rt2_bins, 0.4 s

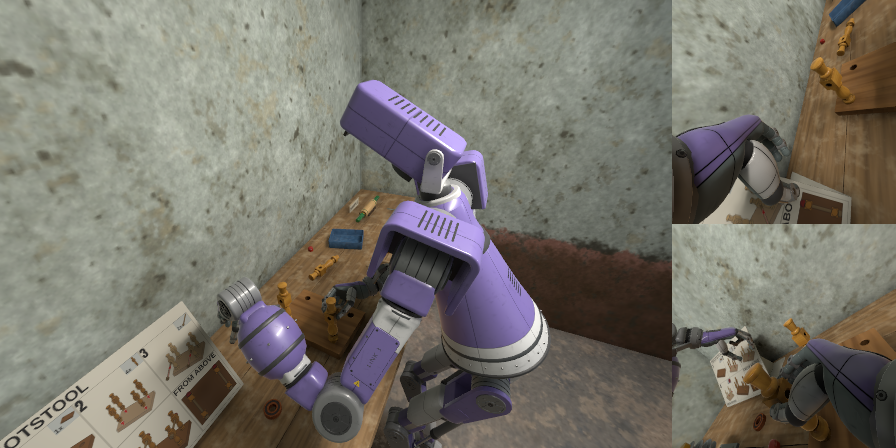R 307 105 903, 5 97 -24, 100 -6 -3, 26, tips 15 24 124, 24 65 126, 6 66 125, -10 43 56. L 494 312 953, 21 23 -95, -74 68 0, 41, tips 15 -19 124, 23 -75 125, 7 -75 125, -10 -40 66. Base. Camera -20 666 1583, 41 -76 -50, -89 -45 -4

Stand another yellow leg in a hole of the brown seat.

0 128 128 118 128 128 126 224 128 128 128 128 128 128 128 128 128 128 128 128 128 128 128 128 128 128 145 128 128 128 128 128 128 128 128 128 128 128 128 128 128 128
